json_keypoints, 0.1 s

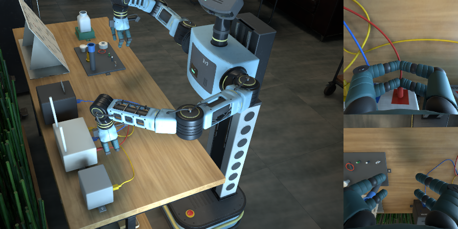R 335 -370 1041, 0 0 -100, 0 100 0, 54, tips 19 -35 118, 19 35 118, -19 35 118, -19 -36 118. L 548 99 868, -9 -5 -99, 1 100 -5, 0, tips 19 3 108, 19 -6 110, -19 -8 107, -19 5 107. Base. Camera 815 1055 1863, -37 -68 -64, -90 43 7
{"right": {"points": [334.7, -370.6, 1160.6, 334.8, -407.3, 1040.6, 334.8, -333.6, 1040.7], "thumb": [18.6, -34.9, 117.7], "index": [18.6, 35.0, 117.8], "middle": [-18.6, 35.2, 117.7], "ring": [-18.6, -35.5, 118.0]}, "left": {"points": [559.3, 104.0, 987.2, 548.4, 108.5, 867.4, 548.2, 88.6, 868.3], "thumb": [18.6, 3.0, 108.4], "index": [18.6, -5.7, 109.8], "middle": [-18.6, -7.6, 107.1], "ring": [-18.6, 4.6, 107.3]}, "base": [0.0, 0.0, 0.000]}

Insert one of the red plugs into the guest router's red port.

{"right": {"points": [335.6, -370.2, 1160.4, 335.6, -407.4, 1040.4, 335.6, -333.2, 1040.4], "thumb": [18.6, -35.1, 117.7], "index": [18.6, 34.9, 117.9], "middle": [-18.6, 35.3, 118.0], "ring": [-18.6, -35.5, 118.1]}, "left": {"points": [567.4, 106.2, 986.9, 556.5, 110.5, 867.0, 556.4, 90.5, 868.0], "thumb": [18.6, -13.0, 92.4], "index": [18.6, 17.3, 82.4], "middle": [-18.6, 11.7, 86.5], "ring": [-18.6, -13.7, 85.8]}, "base": [0.0, -0.1, 0.000]}
